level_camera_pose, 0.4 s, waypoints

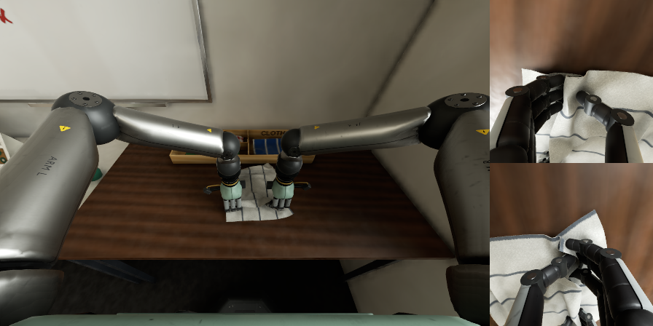R 135 589 347, 0 100 -1, 0 -1 -100, 0, tips 0 -3 142, 23 1 144, 0 13 148, -23 0 143. L -51 600 351, 0 100 0, -15 0 99, 17, tips 0 16 142, 23 -18 145, 0 -19 145, -23 -19 145. Base. Head 0 46. Camera 616, 0 72 69, 100 0 0
R534647337500600499500499400000t500500500i500500500m500500500r500500500 L487650338500600500485500599017t500500500i500500500m500500500r500500500 B500500500 E500500

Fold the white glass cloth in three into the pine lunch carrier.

R534647337500600500500500400000t500510495m500486495r500501501 L487651339500600500485500599004t500491497i500507499m500507499r500507499
